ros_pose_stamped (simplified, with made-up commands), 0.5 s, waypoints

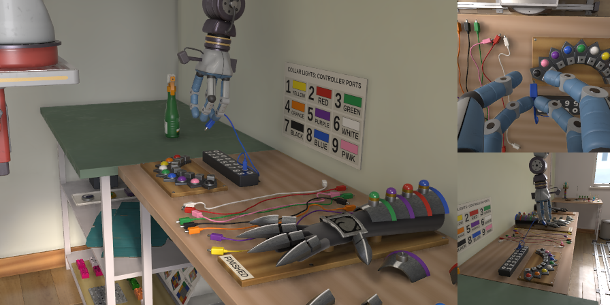R 554 46 191, -16 -1 -99, -5 100 0, 26, tips 18 -21 147, 18 21 146, -18 8 144, -18 -8 145. Base. Camera 81 -1144 451, 39 88 -26, 92 -40 1
pose: {position: {x: 0.5542, y: 0.0457, z: 0.1914}, orientation: {x: 0.024, y: -0.997, z: 0.003, w: 0.079}}
gripper: {position: 0.0263}
thumb: {thumb_x: 0.0184, thumb_y: -0.0213, thumb_z: 0.1466}
index: {index_x: 0.0184, index_y: 0.0210, index_z: 0.1465}
middle: {middle_x: -0.0184, middle_y: 0.0076, middle_z: 0.1443}
ring: {ring_x: -0.0184, ring_y: -0.0082, ring_z: 0.1448}
base: {forward: 0.0000, left: 0.0000, turn_left: 0.000}

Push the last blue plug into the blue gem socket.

pose: {position: {x: 0.5552, y: 0.1051, z: 0.2101}, orientation: {x: 0.073, y: -0.992, z: -0.016, w: -0.103}}
gripper: {position: 0.0262}
index: {index_x: 0.0184, index_y: 0.0211, index_z: 0.1464}
middle: {middle_x: -0.0184, middle_y: -0.0049, middle_z: 0.1378}
ring: {ring_x: -0.0184, ring_y: 0.0021, ring_z: 0.1400}
base: {forward: 0.0000, left: -0.0002, turn_left: 0.000}
